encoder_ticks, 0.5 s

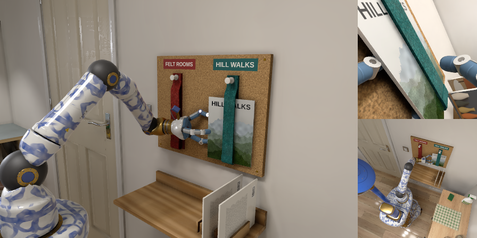R joints 11 39 18 100 -109 92 -75, 608 -218 317, 28 -96 5, -49 -19 -85, 76, tips 0 -48 147, 34 20 146, -43 26 146. Torso joints 518. Base. Camera -174 -738 554, 74 64 -21, 65 -76 0
2170,2489,2252,3186,809,3089,1192,76,0,-48,147,34,20,146,-43,26,146,518,0,0,2048

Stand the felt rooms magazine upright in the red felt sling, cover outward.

2155,2495,2277,3183,822,3125,1187,71,0,-44,147,38,22,147,-38,21,147,517,0,0,2048
